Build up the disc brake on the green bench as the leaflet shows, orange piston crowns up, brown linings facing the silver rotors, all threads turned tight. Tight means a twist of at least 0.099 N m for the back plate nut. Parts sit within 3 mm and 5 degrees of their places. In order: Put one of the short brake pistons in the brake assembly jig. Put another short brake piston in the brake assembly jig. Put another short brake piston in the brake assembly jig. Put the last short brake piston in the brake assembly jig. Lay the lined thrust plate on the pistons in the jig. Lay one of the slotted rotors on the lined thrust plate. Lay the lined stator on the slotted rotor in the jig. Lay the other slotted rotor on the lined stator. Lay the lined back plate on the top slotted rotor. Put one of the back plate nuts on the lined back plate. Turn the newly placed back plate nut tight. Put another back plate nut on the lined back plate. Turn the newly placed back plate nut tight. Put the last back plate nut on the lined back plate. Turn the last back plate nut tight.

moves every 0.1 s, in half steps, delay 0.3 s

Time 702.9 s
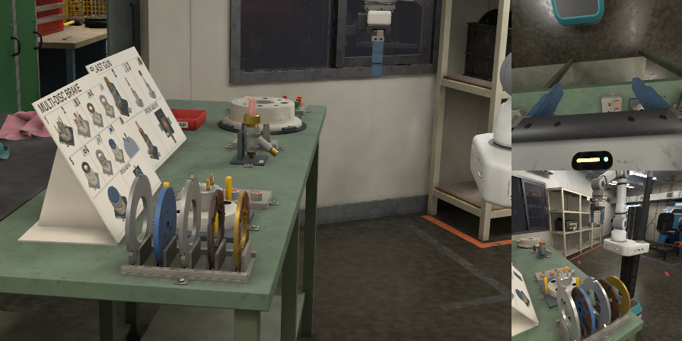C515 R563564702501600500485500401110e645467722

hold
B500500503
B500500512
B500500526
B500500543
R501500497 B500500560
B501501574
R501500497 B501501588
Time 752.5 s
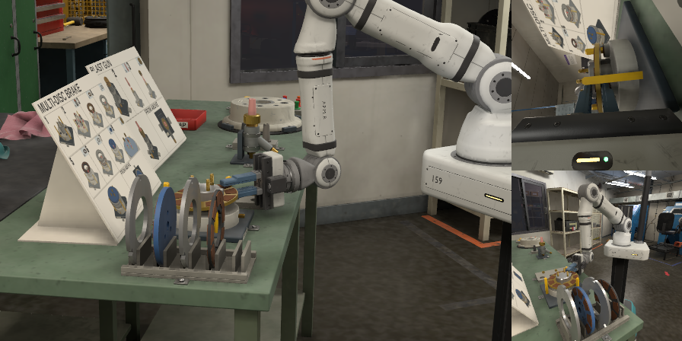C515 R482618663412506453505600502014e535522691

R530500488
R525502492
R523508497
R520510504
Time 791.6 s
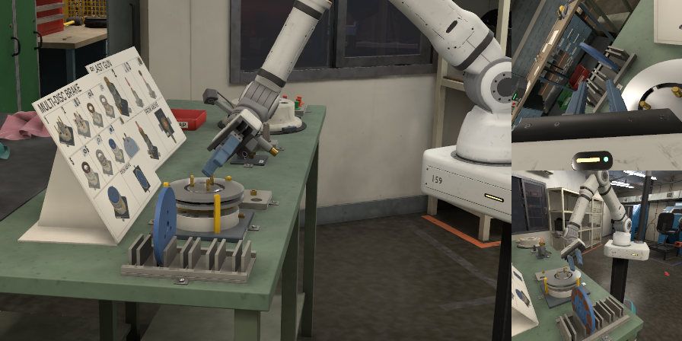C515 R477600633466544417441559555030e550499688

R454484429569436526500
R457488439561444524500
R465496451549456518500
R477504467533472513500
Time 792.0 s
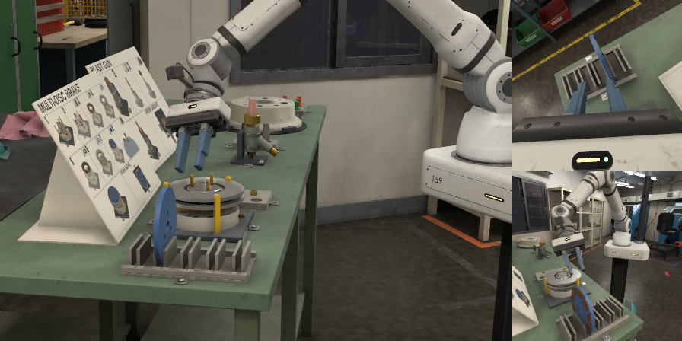C515 R467596617490577437410520539030e550501676

R488512479517484507500
R495512489506494504500
R497512495
hold
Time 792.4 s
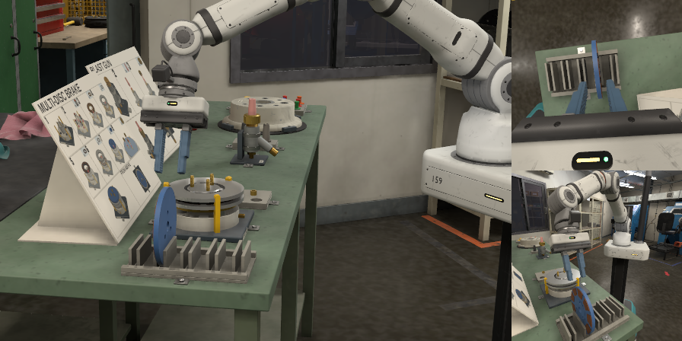C515 R461596608495592462401501516030e546511664

hold
hold
R502504499
R501512497501498497500
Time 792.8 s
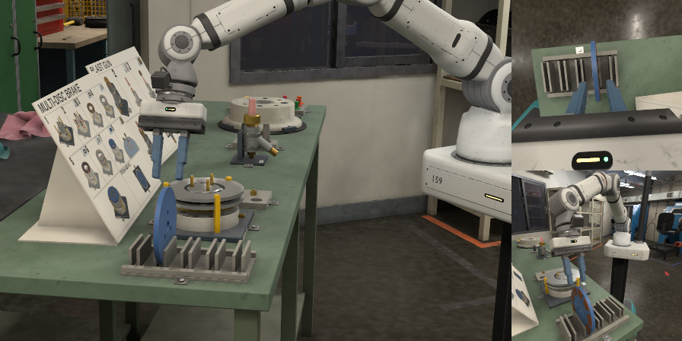C515 R460598607494593463401500514030e545514662

R501522493
R499530489
R500532487
R499532485
R498528487
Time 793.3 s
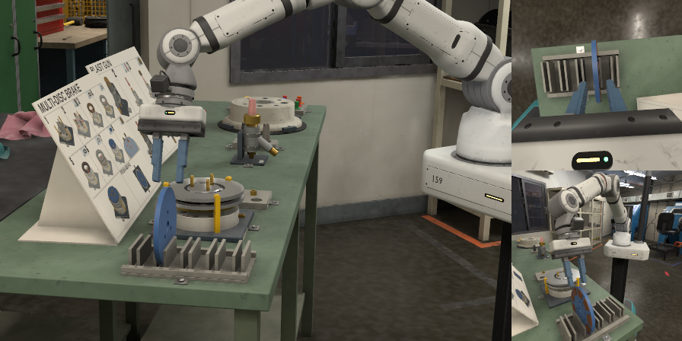C515 R460600606496593463401501514030e544515661

R498520492
R499510498
hold
hold
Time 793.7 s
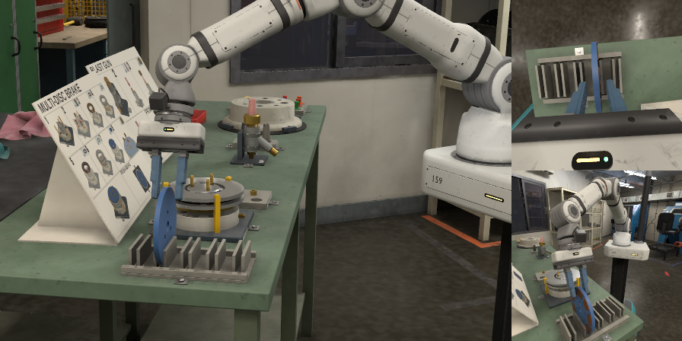C515 R460607603496593463401501514030e543519659

R500500500500500500470
hold
hold
hold
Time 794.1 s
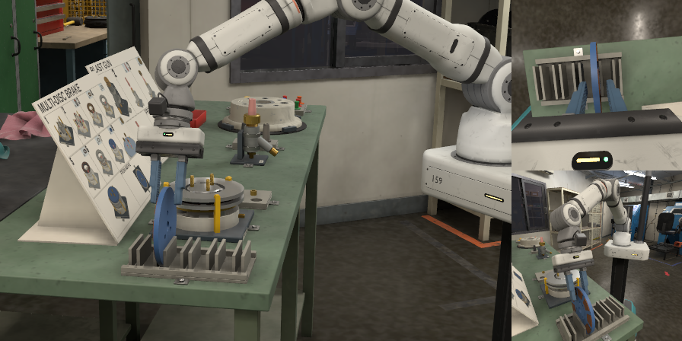C515 R460608603496593463401501514030e542520659

hold
hold
hold
hold
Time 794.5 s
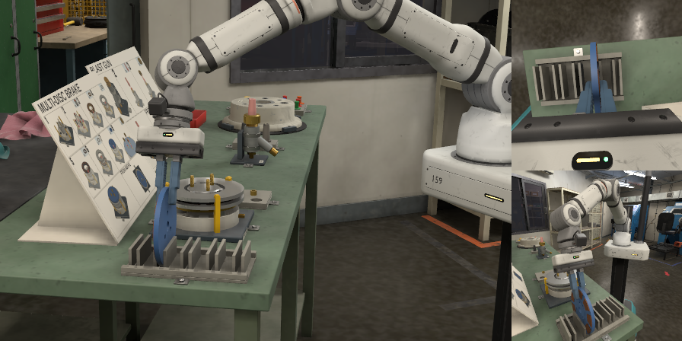C515 R460609603496593463401501514010e542520659

R501484502
R502468504
R503438512
R506414526
R509394551497502499500
R512394570498504496500
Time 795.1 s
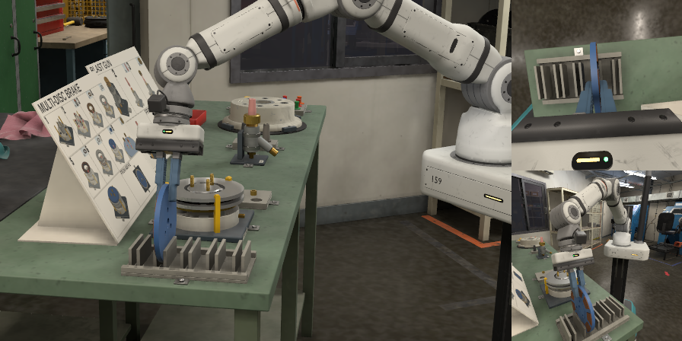C515 R460606603496593464401501514010e543519659

R516410577496512493500
R521434574495524485500
R525460568489538474500
R528480562485550465500
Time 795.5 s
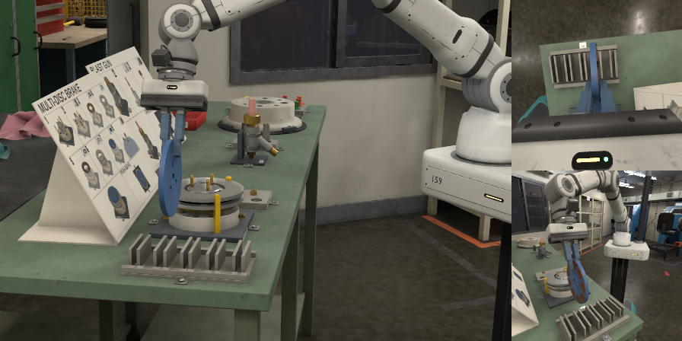C515 R462587614497593464401503515010e547509665

R531504554477562458500
R533516549471570454500
R531522545465574455500
R529520546458574460500
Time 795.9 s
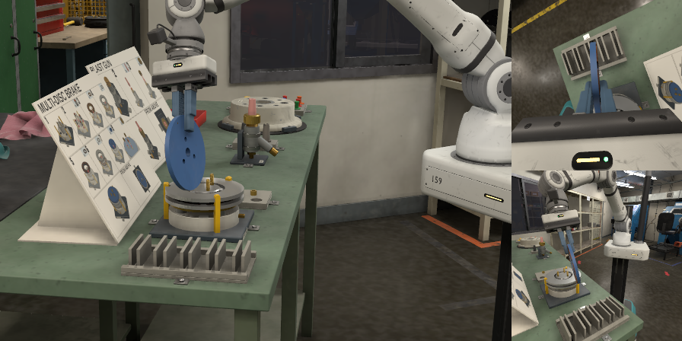C515 R467581627504590456412524542010e551501674

R527520547455574467500
R526520548450574471500
R523520547445574478500
R521520548442572486500
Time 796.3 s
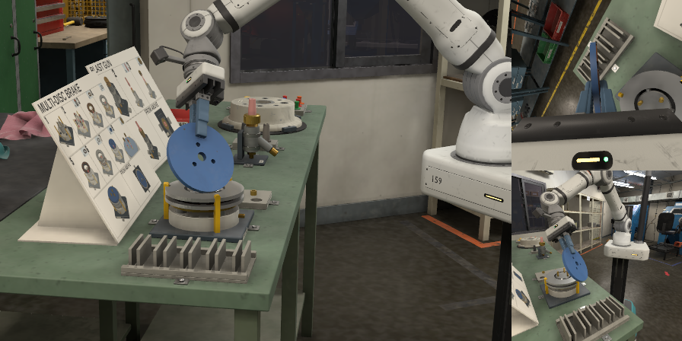C515 R472587635499574432455560566010e553497684

R520518550442572495500
R519518553443572501500
R517518556444570508500
R517520556447568515500
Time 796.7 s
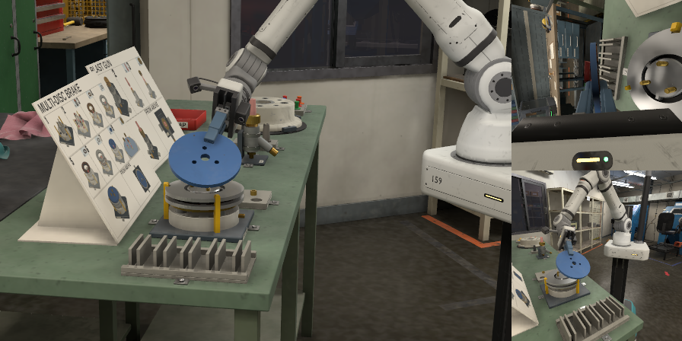C515 R476591645466546418496587550010e556493693

R514524551456558519500
R513528540467546519500
R508534525478528515500
R506536513487514511500
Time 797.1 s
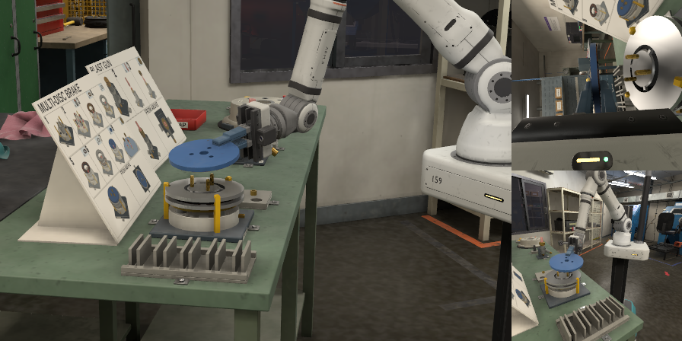C515 R479596657425513436506599513010e552497695

R504530503495504507500
R502518499
hold
R502498499
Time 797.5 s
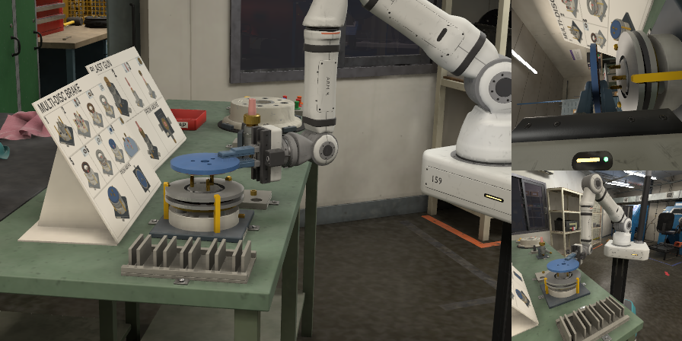C515 R481604662413501450501600500010e542510692

hold
hold
R500494500495502504500
R498496501495504504500
R498500501495504504500
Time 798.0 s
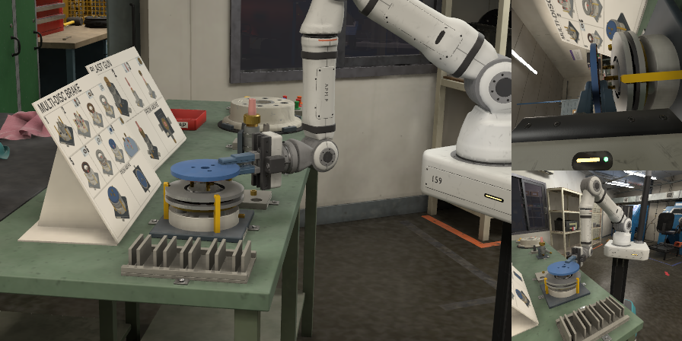C515 R481606662413501450500600501010e540513691

R499504503497504504500
R501506502498504501500
R503508501500502500500
R502506499500500500500
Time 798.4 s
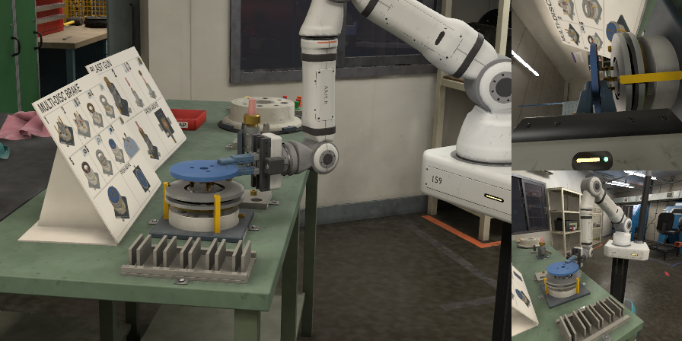C515 R480607662412500452500600500010e539514690

R500508500
R500502500498500501500
hold
hold
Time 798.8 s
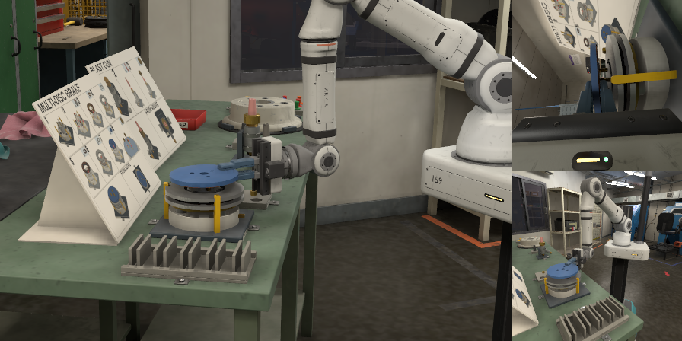C515 R480610662411503454503600501010e538515690

hold
R500494500
hold
R500492500
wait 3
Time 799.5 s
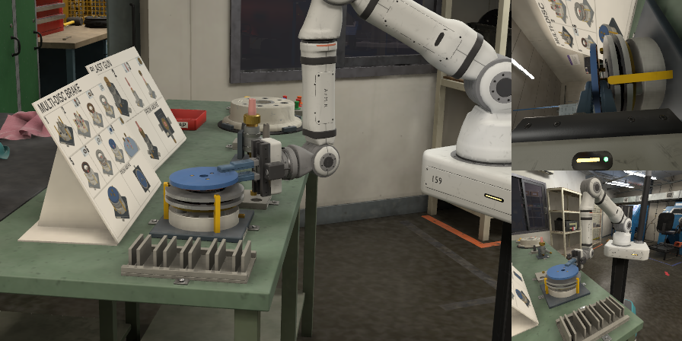C515 R480610662412504454503600501010e538515690

R500498500499500503510
R500498500499500503506
hold
R500496500497500504500
hold
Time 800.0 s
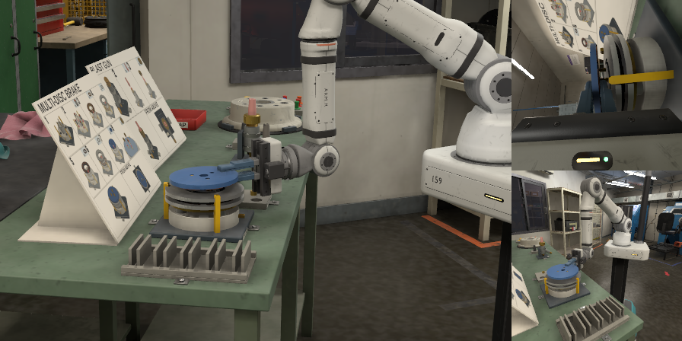C515 R480610662412504454504600502010e538515690

hold
R505496502
R512498505
R520498508
R527500514
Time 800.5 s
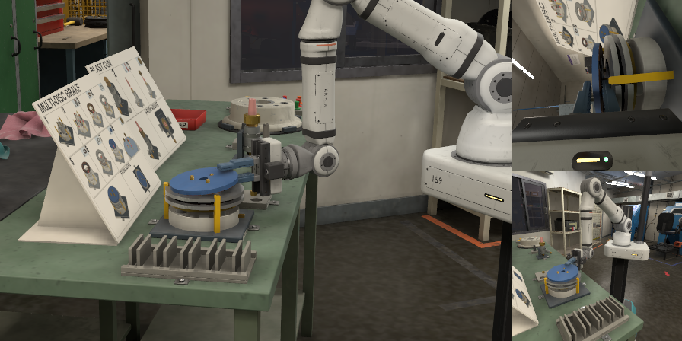C515 R480610662412503453503600501017e538515690

R528504515
R525506514
R525502514
R529498515
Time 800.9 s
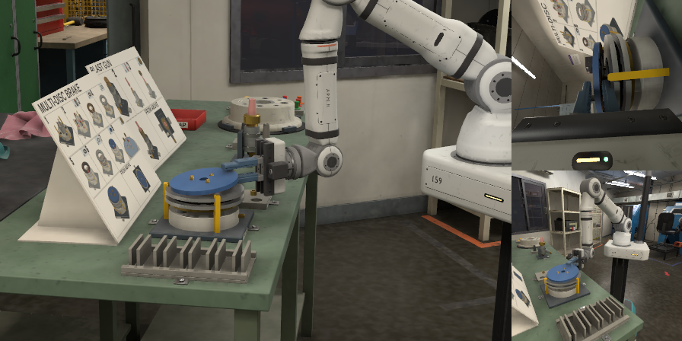C515 R483610663412502453502600501016e538515691

R532498515
R529496515
R516488510503496501500
R507476505507490505514
